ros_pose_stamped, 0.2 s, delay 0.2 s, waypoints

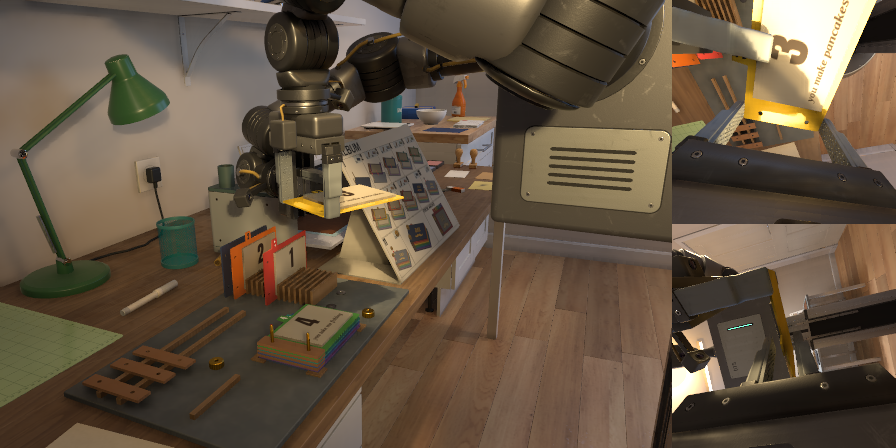R 408 20 234, -93 38 0, 0 -1 -100, 25. L 399 102 240, 0 0 -100, -92 38 0, 99. Base. Camera 9 701 422, 48 -83 -29, -87 -49 -2
right_pose: {position: {x: 0.4085, y: 0.0203, z: 0.2339}, orientation: {x: -0.589, y: -0.394, z: 0.395, w: 0.585}}
right_gripper: {position: 0.0248}
left_pose: {position: {x: 0.3991, y: 0.1015, z: 0.2401}, orientation: {x: 0.557, y: -0.831, z: 0.002, w: 0.000}}
left_gripper: {position: 0.0987}
base: {forward: 0.0000, left: 0.0000, turn_left: 0.000}

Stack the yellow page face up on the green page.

right_pose: {position: {x: 0.4092, y: 0.0198, z: 0.2331}, orientation: {x: -0.590, y: -0.398, z: 0.394, w: 0.582}}
left_pose: {position: {x: 0.3984, y: 0.1031, z: 0.2401}, orientation: {x: 0.557, y: -0.831, z: -0.001, w: 0.002}}
left_gripper: {position: 0.0880}
